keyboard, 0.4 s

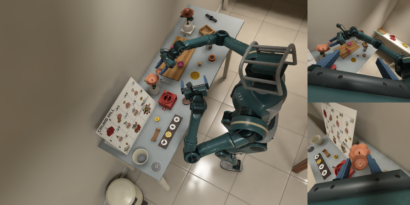R -171 1406 933, -69 63 -34, -45 -1 89, 48. L 40 1196 709, -3 37 93, 99 -12 9, 110. Base. Camera 1635, -13 89 44, 99 15 0

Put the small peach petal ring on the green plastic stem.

R> a22 s11 x5
